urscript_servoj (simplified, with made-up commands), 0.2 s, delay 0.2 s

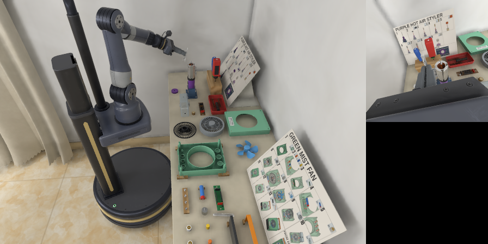R joints -40 8 112 -75 49 106, 473 130 1037, 83 -27 -50, -31 -95 0, 2. Torso joints 425. Base. Camera -98 -1128 1764, 29 67 -68, 90 -43 -3
servoj([-0.6915, 0.1458, 1.9576, -1.3151, 0.8619, 1.8549])
rq_move(251)
set_torso([0.425])
set_base([0.000, 0.000, 0.0000])

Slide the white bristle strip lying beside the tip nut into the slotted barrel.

servoj([-0.6808, 0.1459, 2.1058, -1.6424, 0.9881, 2.1966])
rq_move(255)
